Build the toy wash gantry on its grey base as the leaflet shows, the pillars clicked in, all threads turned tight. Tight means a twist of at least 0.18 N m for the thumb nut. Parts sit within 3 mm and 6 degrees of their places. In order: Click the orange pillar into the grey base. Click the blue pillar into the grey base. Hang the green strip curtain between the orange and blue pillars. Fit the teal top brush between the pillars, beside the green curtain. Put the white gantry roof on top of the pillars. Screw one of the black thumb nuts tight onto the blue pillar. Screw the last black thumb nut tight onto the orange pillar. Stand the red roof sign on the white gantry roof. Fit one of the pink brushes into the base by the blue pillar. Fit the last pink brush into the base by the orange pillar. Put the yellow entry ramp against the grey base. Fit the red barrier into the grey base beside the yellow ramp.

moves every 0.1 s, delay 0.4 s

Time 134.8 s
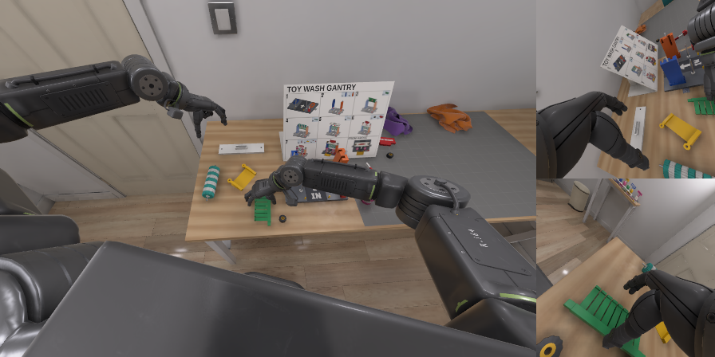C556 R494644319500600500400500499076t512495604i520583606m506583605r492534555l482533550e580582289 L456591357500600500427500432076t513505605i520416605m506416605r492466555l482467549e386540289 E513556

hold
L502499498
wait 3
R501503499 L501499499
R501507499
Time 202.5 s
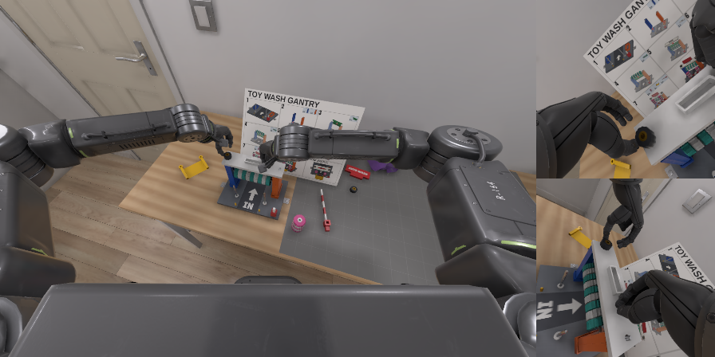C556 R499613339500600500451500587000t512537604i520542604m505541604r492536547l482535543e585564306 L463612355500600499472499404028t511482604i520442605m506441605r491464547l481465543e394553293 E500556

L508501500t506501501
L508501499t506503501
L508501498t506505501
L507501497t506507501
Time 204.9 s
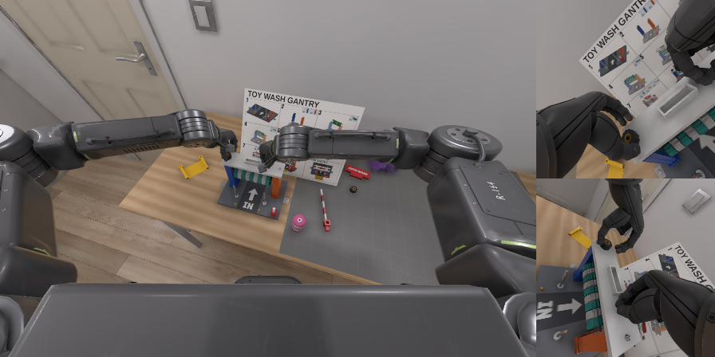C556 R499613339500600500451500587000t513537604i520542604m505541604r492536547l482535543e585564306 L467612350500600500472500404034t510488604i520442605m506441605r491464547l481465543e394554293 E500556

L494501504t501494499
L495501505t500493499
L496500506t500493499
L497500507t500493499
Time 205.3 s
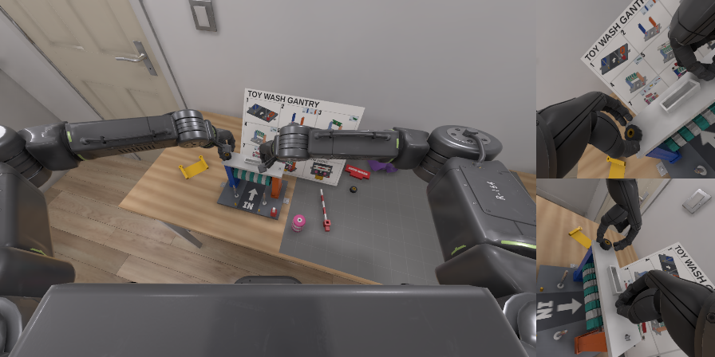C556 R499613339500600500451500587000t512537604i520542604m505541604r492536547l482535543e585564306 L465612350500600500472500404031t511485604i520442605m506441605r491464547l481465543e393553292 E500556

L498500507
L499501508t501493499
L500501508t501493499
L501501507t502493499
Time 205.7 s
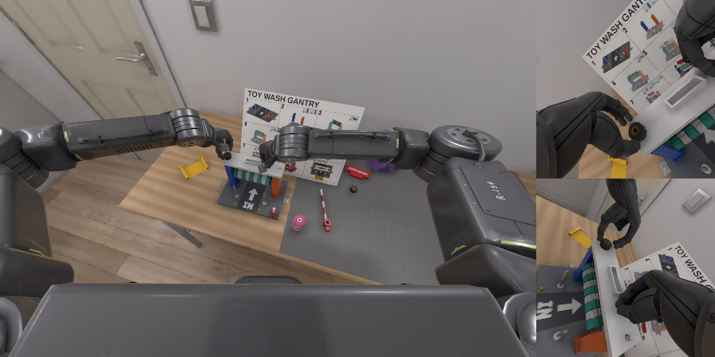C556 R499613339500600500451500587000t512537604i520542604m505541604r492536547l482535543e585564306 L463612351500600499472499404030t512484604i520442605m506441605r491464547l481465543e393553291 E500556

L502500506
Lt503494499
Lt504495499
hold
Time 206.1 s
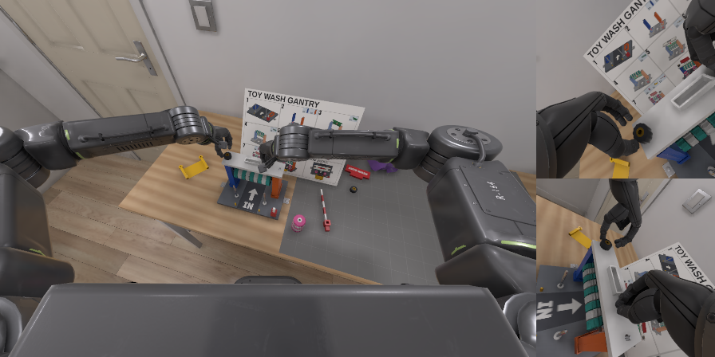C556 R499613339500600500451500587000t512537604i520542604m505541604r492536547l482535543e585564306 L462612353500600500472499404029t511482604i520442605m506441605r491464547l481465543e393553292 E500556

hold
Lt504497500
Lt505498500
hold
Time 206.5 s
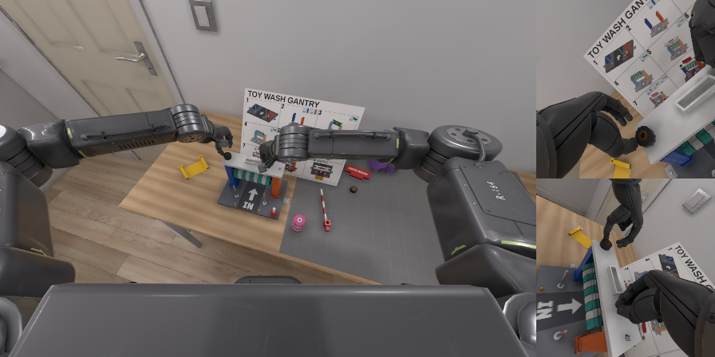C556 R499613339500600500451500587000t512537604i520542604m505541604r492536547l482535543e585563306 L462612355500600500472499404026t511480604i520442605m506441605r491464547l481465543e394553292 E500556

L503501503500499500500t505499500
L506501505t505499500
L508501506t505499500
L509500505t506499500
L508500504
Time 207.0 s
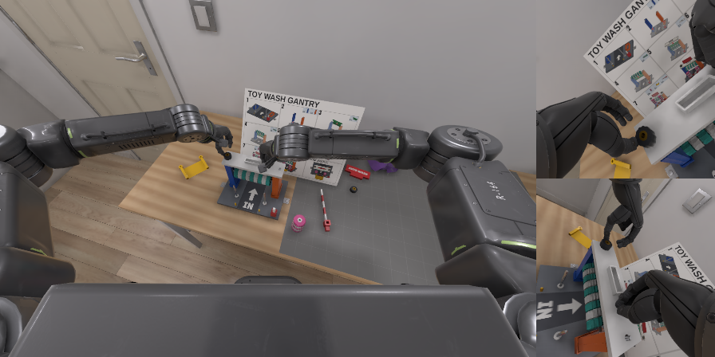C556 R499613339500600500451500587000t512537604i520542604m505541604r492536547l482535543e585563306 L462612355500600500472500404026t512480604i520442605m506441605r491464547l481465543e394553292 E500556

L509501503
R501509500 L509501501t508500501
L509501500t508502501
L508501499t508504501
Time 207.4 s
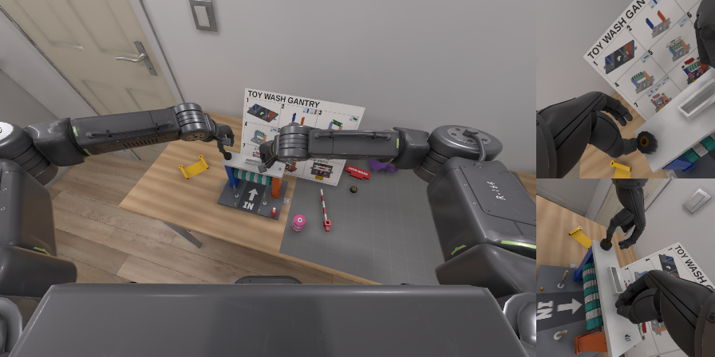C556 R499613339500600500451500587000t512537604i520542604m505541604r492536547l482535543e585563306 L464612356499600500473500404027t510480604i520442605m506441605r491464547l481465543e395553294 E500556

L508501498t506506501
L507501496t504507501
L507501495t502508501
L505501495t500508501
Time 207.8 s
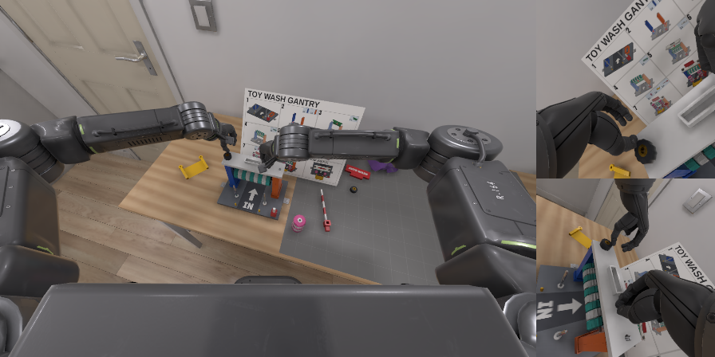C556 R499613338500600500451500587000t512537604i520542604m505541604r492536547l482535543e585563306 L466612357500600500473500404023t513476604i520442605m506441605r491464547l481465543e397553295 E500556

L504501495t498508501
L503501494t496508500
L502501494t495508500
L500501494t494506500
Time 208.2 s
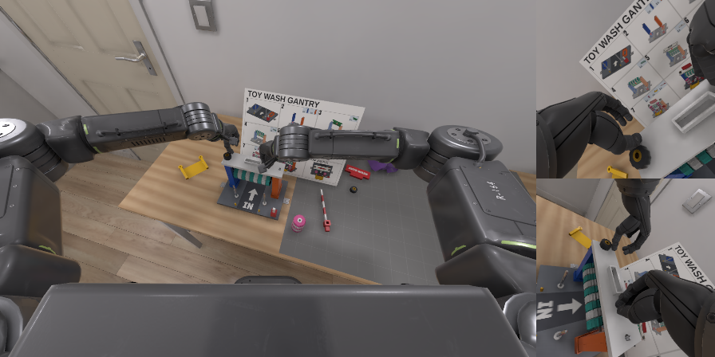C556 R499613338500600500451500587000t512537604i520542604m505541604r492536547l482535543e585563306 L468612356500600500473500404025t519478604i520442605m506441605r491464547l481465543e398554296 E500556

L499501494t493506500
L498501493t493505500
L497500494t493505500
L496500495t493504500
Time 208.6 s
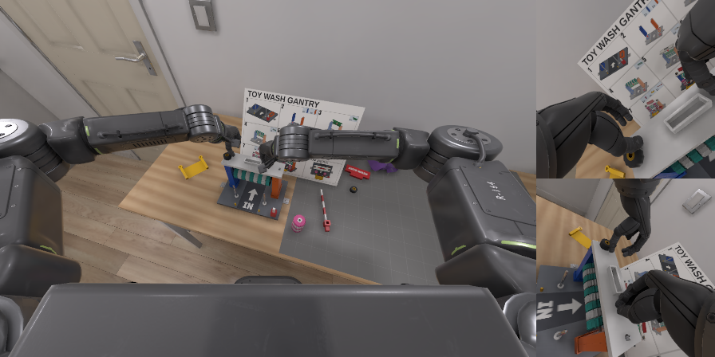C556 R499613338500600500451500587000t512537604i520542604m505541604r492536547l482535543e585563306 L469612354500600500473500404028t518482604i520442605m506441605r491464547l481465543e398554296 E500556

L495500495
L494500496t494501500
L493501497
L492501499t494499500e495496496
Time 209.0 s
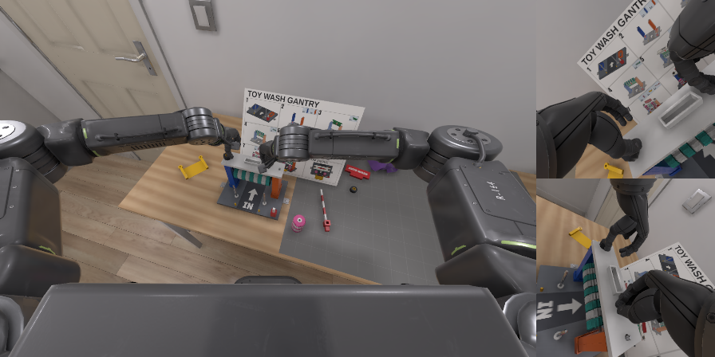C556 R499613338500600500451500587000t513537604i520542604m505541604r492536547l482535543e585563306 L469612352500600500473500404030t514484604i520442605m506441605r491464547l481465543e397554295 E500556

R500510501 L492501500500500500500t495498500
L492500501t495496500
L492500502t496495500
L493500503t497494499
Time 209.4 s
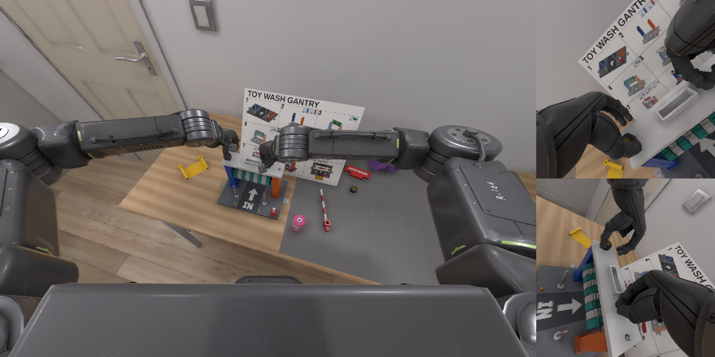C556 R499613338500600500451500587000t513537604i520542605m505541604r492536547l482535543e585564306 L468612351500600500473500404033t513486604i520442605m506441605r491464547l481465543e395554294 E500556

L493501504t498493499
L494501505t498493499
L495500506t499492499
L496500507
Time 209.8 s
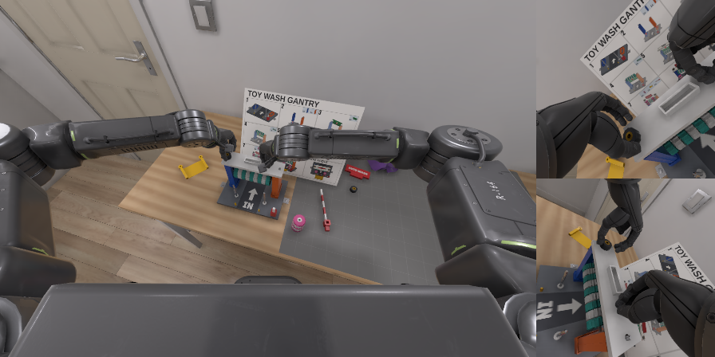C556 R499613339500600500451500587000t512537604i520542604m505541604r492536547l482535543e585563306 L466612351500600500473500404033t511487605i520442605m506441605r491464547l481465543e394553293 E500556

L497500508t501491499
L498500509t502491498
L499500509t503491498
L501500508t504491498
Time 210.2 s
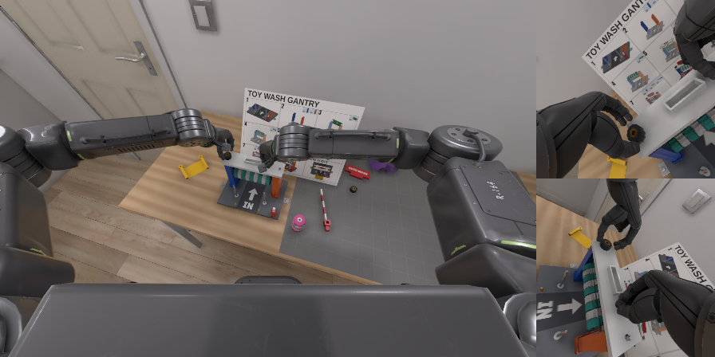C556 R499613339500600500451500587000t512537604i520542604m505541604r492536547l482535543e585563306 L464612351500600500473500404032t510486605i520442605m506441605r491464547l481465543e393553292 E500556

L502500508t505491499
L504500507
L505500507t506494499
L506500506t506496500
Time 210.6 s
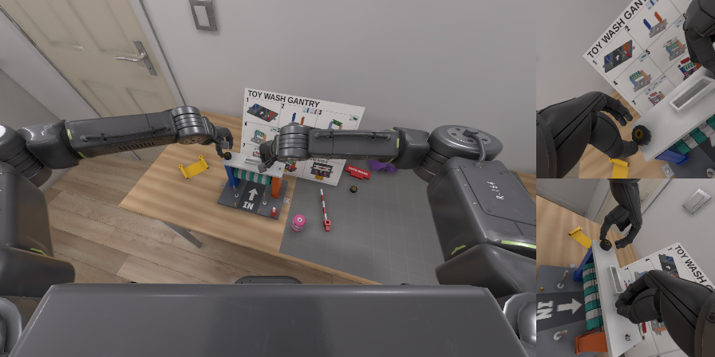C556 R499613339500600500451500587000t512537604i520542604m505541604r492536547l482535543e585563306 L463612354500600500473500404029t509483604i520442605m506441605r491464547l481465543e394553292 E500556

L506500505t506498500
L507500504t506500500
L508501503t506503501
L508501501t505505501
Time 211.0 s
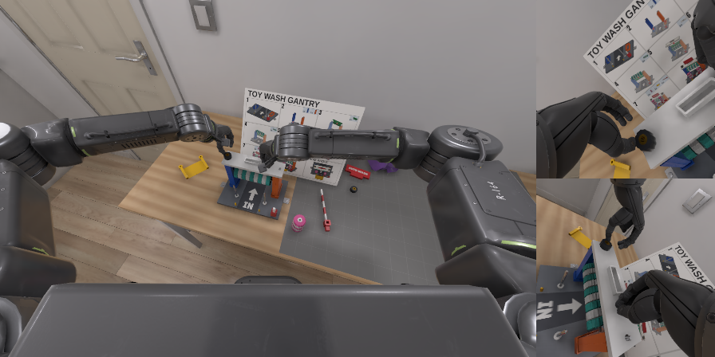C556 R499613339500600500451500587000t512537604i520542604m505541604r492536547l482535543e585563306 L463612356500600500473500404024t510478603i520442605m506441605r491464547l481465543e395553293 E500556

L507501500t503506501
L506501499t502507501
L506501498t500508501
L505501497t499508501
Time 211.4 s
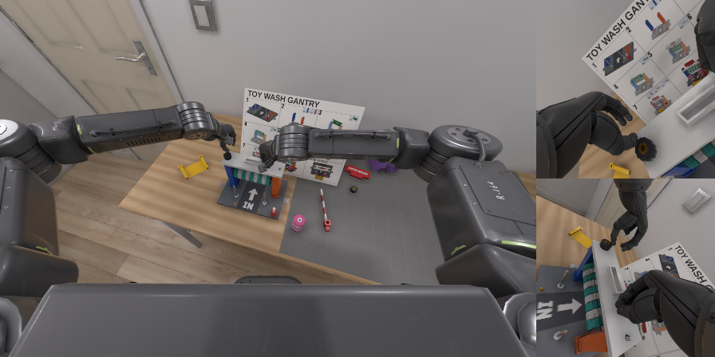C556 R499613339500600500451500587000t512537604i520542604m505541604r492536547l482535543e585563306 L466612357500600500473500404021t515475603i520442605m506441605r491464547l481465543e397553295 E500556

L505501496t499508501
L504501495t498509501
L503501494
L502501494t497510502
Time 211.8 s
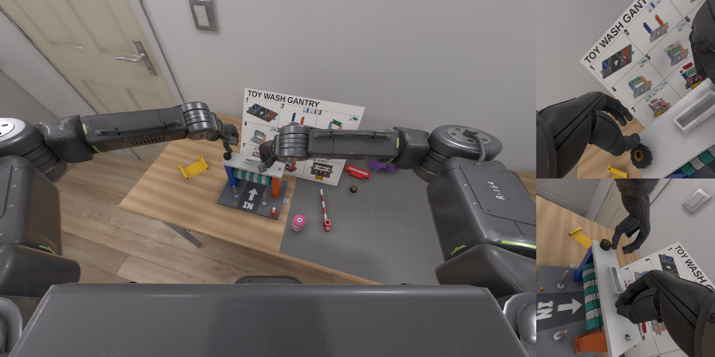C556 R499613338500600500451500587000t512537604i520542604m505541604r492536547l482535543e585563306 L468612357500600500473500404024t516477603i520442605m506441605r491464547l481465543e398553296 E500556

L501501494
L499501493t496510501
L498501493t496509501
L496501494t495508500
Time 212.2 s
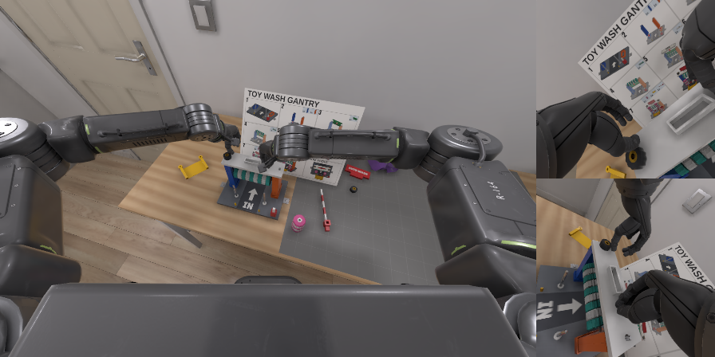C556 R499613338500600500451500587000t512537604i520542604m505541604r492536547l482535543e585563306 L469612355500600500473500404024t515478603i520442605m506441605r491464547l481465543e398554296 E500556

L495500495t495506500
L495500496t495504500
L494500496t494502500
Lt495499500
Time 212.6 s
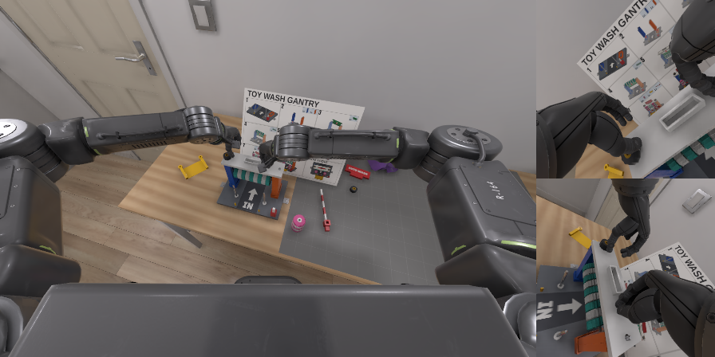C556 R498613338500600500451500587000t513537604i520542604m505541604r492536547l482535543e585563306 L470612353500600500473500404030t515483605i520442605m506441605r491464547l481465543e397554296 E500556

Lt497497499
Lt497496499
Lt497495499
Lt498494499
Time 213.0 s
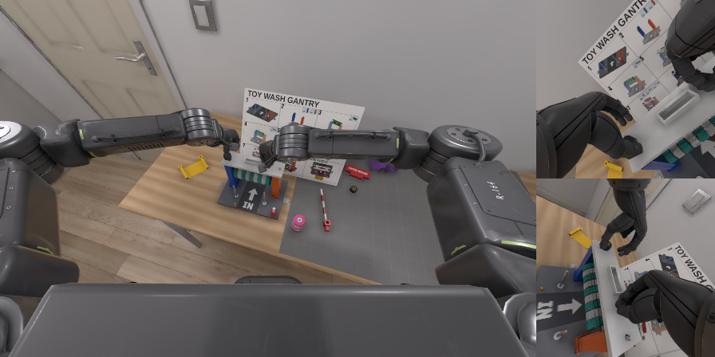C556 R499613339500600500451500587000t512537604i520542604m505541604r492536547l482535543e585563306 L468612351500600500474500404035t512489605i520442605m506441605r491464547l481465543e396554294 E500556

L499500501t498493499
L498501501t498492499
L495501500t498492499
L493501500t498491499
L491501501t498491499
L491501502t497491499e494496495
L492501503t495492498
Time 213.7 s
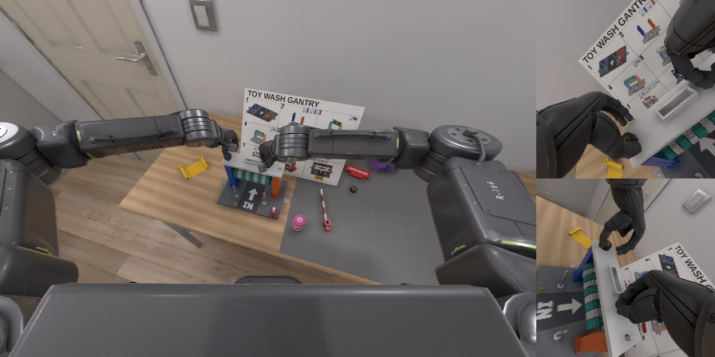C556 R499613339500600500451500587000t512537604i520542604m505541604r492536547l482535543e585563306 L468612351500600500474500404033t512487604i520442605m506441605r491464547l481465543e395554294 E500556

L492501504t495491498
L493501505t494491498
L494501507t495490498
L495500507
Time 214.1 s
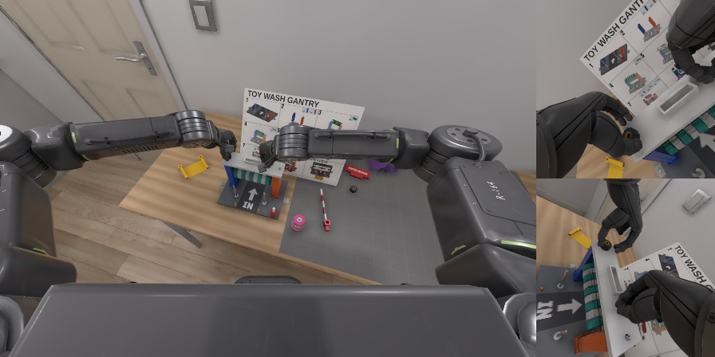C556 R499613339500600501451500587000t512537604i520542604m505541604r492536547l482535543e585564306 L466612350500600500473500404030t515484605i520442605m506441605r491464547l481465543e394554293 E500556

L496500508t499490498
L497500508
L499500508t503493499
L500500508t504494500
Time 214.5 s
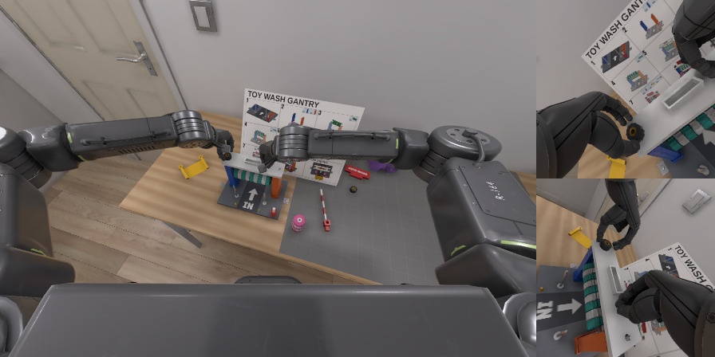C556 R499614339500600501451500587000t512537604i520542604m505541604r492536547l482535543e585564306 L464612351500600500473500404030t511484604i520442605m506441605r491464547l481465543e393554292 E500556

L501500507t504497500
L502501507t505499500
L503501506t505500500
L504501506t505502501
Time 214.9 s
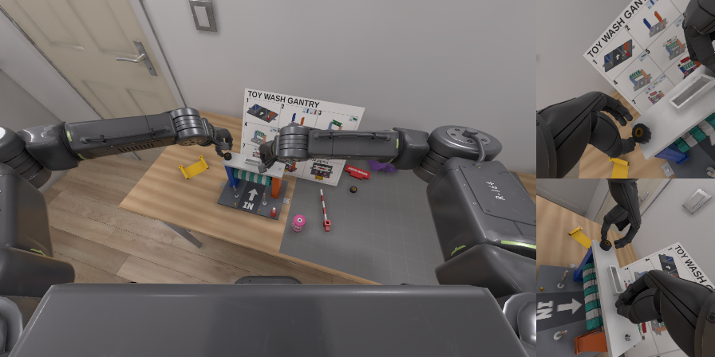C556 R499614339500600500451500587000t512537604i520542604m505541604r492536547l482535543e585564306 L462612353500600500473500404023t508477603i520442605m506441605r491464547l481465543e393553292 E500556

L505500505t505504501
L506500505t505504501
L506501503t505503501
L507501502t506502501
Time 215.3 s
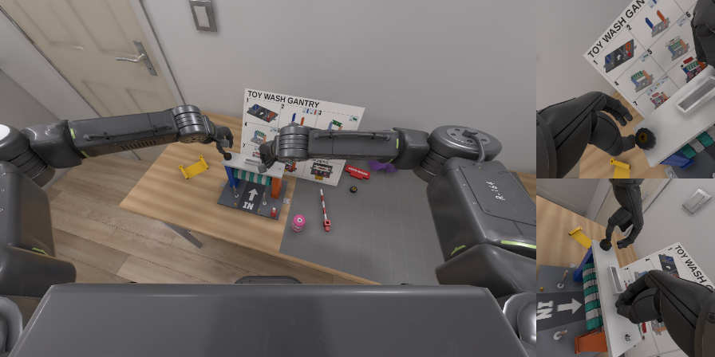C556 R499614339500600500451500587000t512537604i520542604m505541604r492536547l482535543e585564306 L463612355500600500473500404022t511475603i520442605m506441605r491464547l481465543e394553293 E500556

L508501501t508501500
L509501500
L510501499t511500500
L510501497t513500501
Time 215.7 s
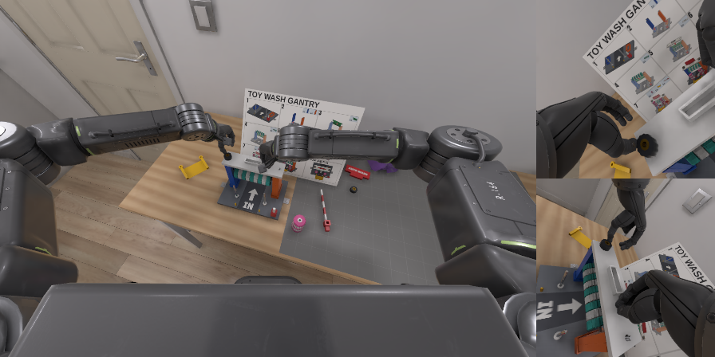C556 R499614339500600500451500587000t512537604i520542604m505541604r492536547l482535543e585564306 L464612357500600500473500404027t510481604i520442605m506441605r491464547l481465543e396554294 E500556

R501509500 L510501496t515501501
L509501494t516502501
L507501493t513506501
L504501492t506508501
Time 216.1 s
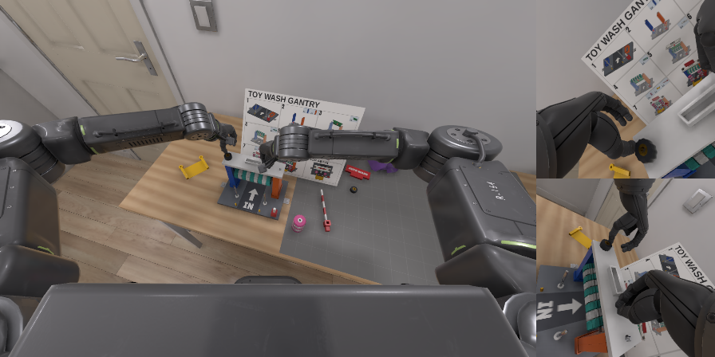C556 R499614339500600500451500587000t512537604i520541604m505541604r492536547l482535543e585564306 L466612357500600500473500404028t506481603i520442605m506441605r491464547l481465543e397554295 E500556

L503500493
R502509499 L502500494t495503500
R502510499 L501500494t491500500
L500500494t491499500
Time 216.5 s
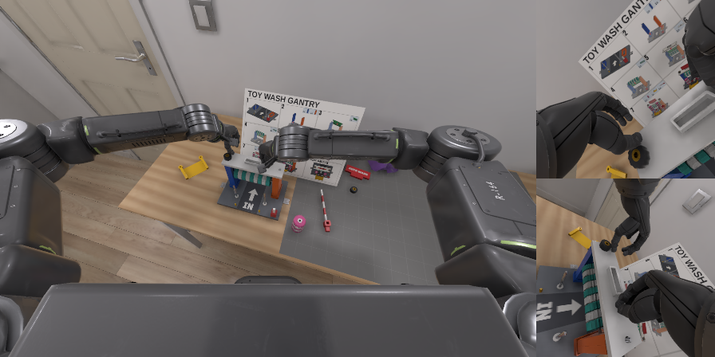C556 R498613338500600501451499587000t512538603i520541604m505541604r492536547l482535543e585564305 L468612356500600500473500404025t521479604i520442605m506441605r491464547l481465543e398554295 E500556

L498500494t491500500
L496500494t492501500
L495500495t491502500
L494501496t491503500
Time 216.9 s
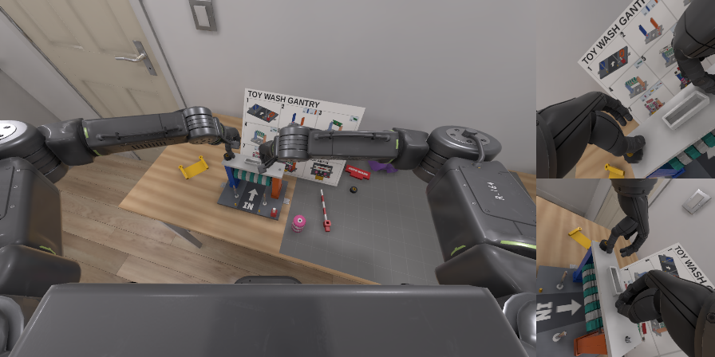C556 R499614338500600501451499587000t512538603i520541604m505541604r492536547l482535543e585564305 L469612353500600500473500404029t520483604i520442605m506441605r491464547l481465543e398554295 E500556

L493501497t490505500
L492501497t488507500
L490501496t487509500e493497494
L488502493t485512501e491498492
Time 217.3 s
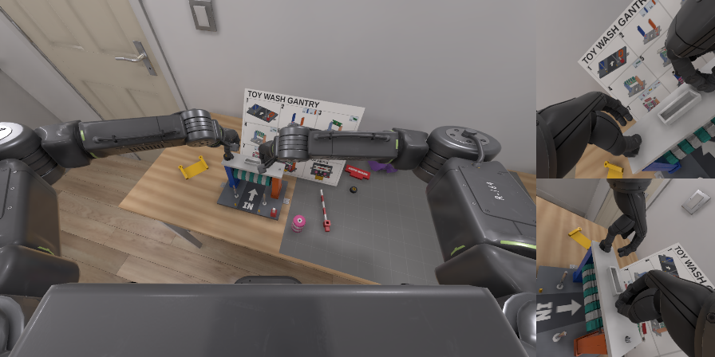C556 R498614338500600501451499587000t513538603i520542604m505541604r492536547l482535543e585564305 L469612351500600500473500404024t518478604i520442605m506441605r491464547l481465543e396554294 E500556

L487503492t483514501e490499491
L488503493500500500500t481517501e491498492
R501510499 Lt479517500e495500495
Lt497502500i500499500m500499500r500500501l500500501
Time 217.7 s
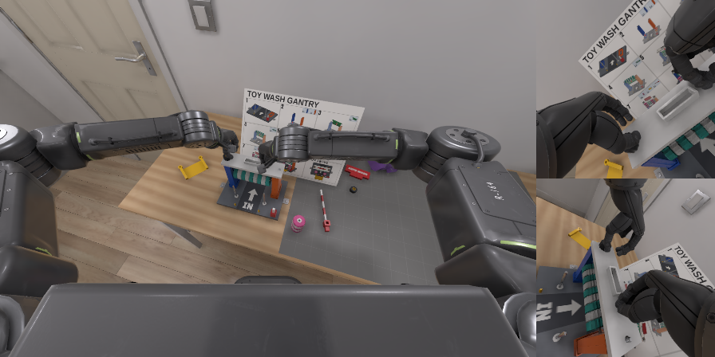C556 R498614338499600501451499587000t513539603i520542604m505541604r492536547l482535543e584564305 L467612350500600500473500404020t520474603i520442605m506441605r491464547l481465543e394554292 E500556

Lt508494501r500501504l501502503
Lt511492501r500501503l500501503
Lt508494500r500501505l501502505
hold
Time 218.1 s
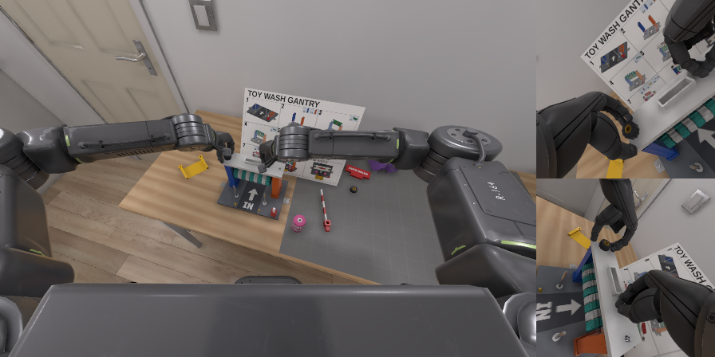C556 R499613339500600501451499587000t512538603i520541604m505541604r492536547l482535543e586564306 L464613348500600500474500404036t501490604i520442605m506441605r491464547l481465543e393554291 E500556

Lt502498500r500500503l500500502
Ll500500501
Lr500500502l500500501
Ll501501502
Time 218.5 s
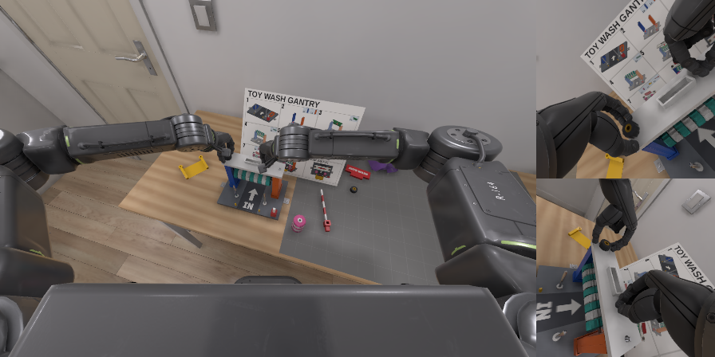C556 R499613339500600501451499587000t512538603i520541604m505541604r492536547l482535543e585564306 L464613348500600500473500404030t511483605i520441605m506440605r491465551l481466546e392554291 E500556

L501499501l501500501
Lr500501501
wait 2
Lt500498500i499502500m499501500
Lt500494500i499506500m499505500
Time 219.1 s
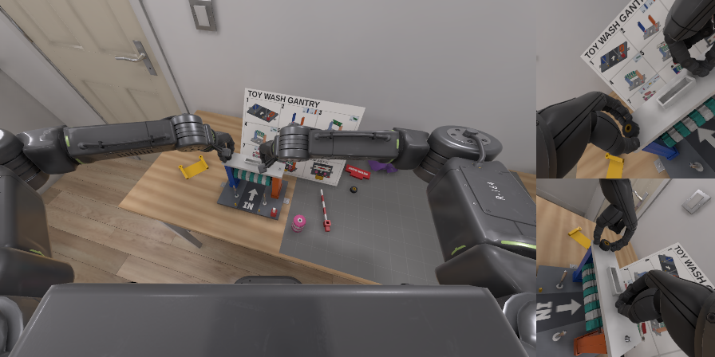C556 R499613339500600501451499587000t512538603i520541604m505541604r492536547l482535543e585564306 L464613348500600500473500404028t513481605i520441605m506440605r491466555l482467550e393554291 E500556

hold
Lt500499500i500506500m500505500
L500501500i500501499m500505500
Lt500493498i500503499m500502499
Lt502479494i499509497m500506497r500500498l500500499
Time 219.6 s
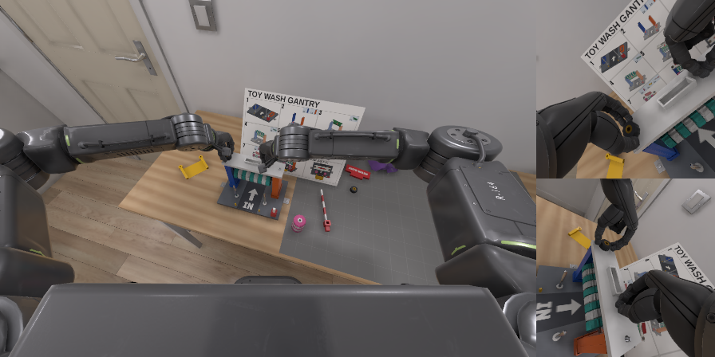C556 R499613339500600501451499587000t512538603i520541604m505541604r492536547l482535543e585564306 L465612348500600500473500404023t513479605i520444606m505443605r491466556l482467550e393554291 E500556

Lt502473490i498513496m500509495l500500498
L500500500500501500500t502475491r500500497
L501500500500506500500l501500498
L501501500500513500500t502477492r500500498l501499498
L501501500500518500500t502475491i498514496m500510496r500500498
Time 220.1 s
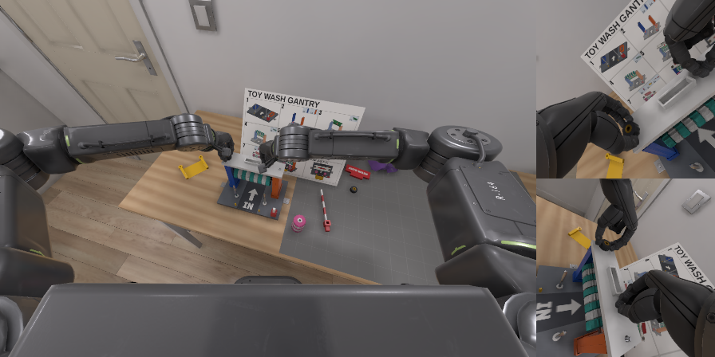C556 R499613339500600501451499587000t512538603i520541604m505541604r492536547l482535543e585564306 L464613348500600500473500404019t513477605i520445605m505446605r491466555l482467549e393554291 E500556

L501501500500521500500t502472489i498515495m500512495r500500498l500500498
L501501499500522500500t501470487i498517494m500513495r500500498l500500498
L501501499500522500500t500468486i498518493m499514494r500500498
L501501499500522500500t498469486r500499498l500499498
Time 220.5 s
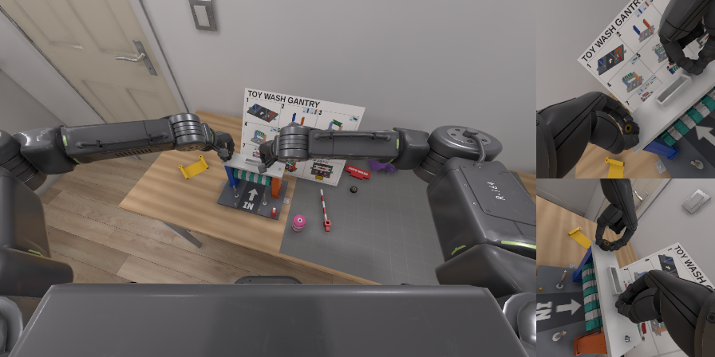C556 R499613339500600501451499587000t512538603i520541604m505541604r492536547l482535543e585564306 L465613348500600500465500406019t514477605i520445605m505446604r491467552l482466547e392553290 E500556

L501501499499522500500r500499498e499492500
L500501500499522500500
L501501500500522500500
L501501500500522500500t497470486r500499499l500499499
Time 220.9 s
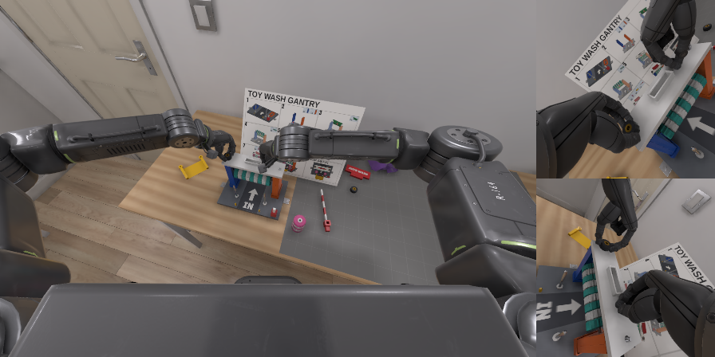C556 R499613339500600501451499587000t512538603i520541604m505541604r492536547l482535543e585564305 L465613348500600500443500418018t517476605i520445606m505446605r492467550l482466545e390552288 E500556

L501501499500522500500
L502500499500522500500t494470486i497519493
L502500499500522500500
L502500499500518500500
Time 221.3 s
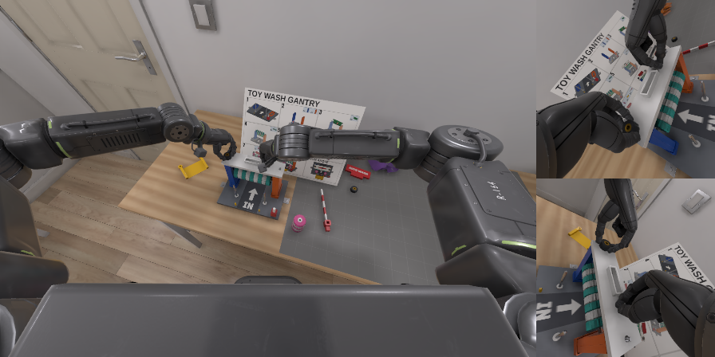C556 R499613338500600501451499587000t512538603i520541604m505541604r492536547l482535543e585563306 L464612348500600500424500435017t518475604i521445605m503447604r492466548l482465543e390550288 E500556

L502500498500514500500t492470486r500499499
L502500498499510500500
L502500498499509500500
L501500498499508500500
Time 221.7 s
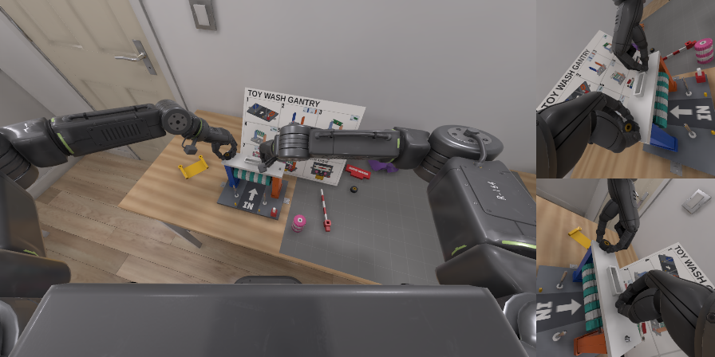C556 R499613338500600501451499587000t512538603i520541604m505541604r492536547l482535543e585563305 L464612348500600500409500458016t518475604i521445605m503448604r492465548l482465543e392552289 E500556

L502500498500508500500t491470486m502512494
L502501498500508500500
L502500498500508500500
L502500498499509501500e505499505
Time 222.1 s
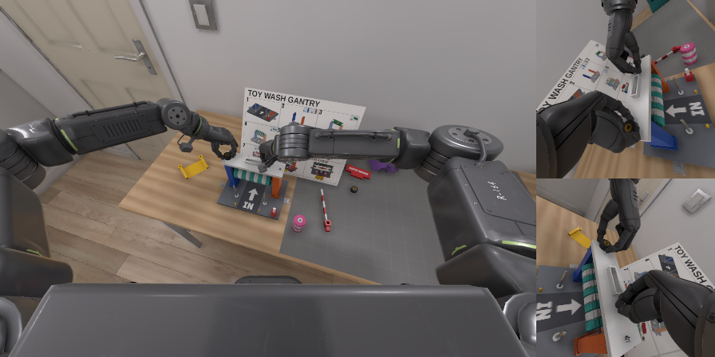C556 R499613338500600501451499587000t512538603i520541604m505541604r492536547l482535543e585563305 L464612348500600500406500467016t518475604i521445605m503448604r492464547l482465542e392553290 E500556

L501500500500500500500t490470486
hold
hold
hold
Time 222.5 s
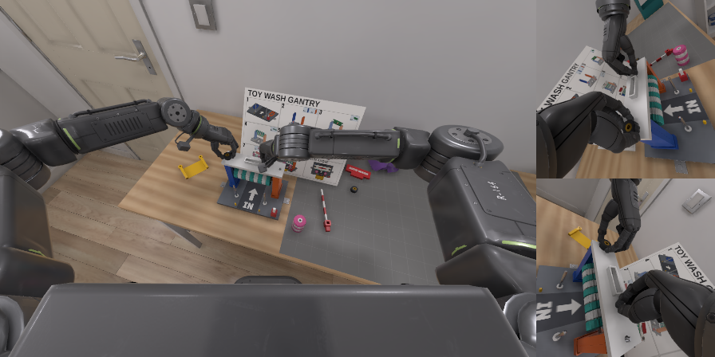C556 R499613338500600501451499587000t512538603i520541604m505541604r492536547l482535543e585563305 L464612348501600501403501474017t517475604i522445605m504447604r492464547l482465542e393554290 E500556

hold
R501509499 Lt494471487i496518494m501512495
R501506499t501505498i499500500m500500499l500499501 Lt495486496i498509498m500506498
R501502499t501491501i501510502m501511501r500498502 Lt500501500i500500499m499500500
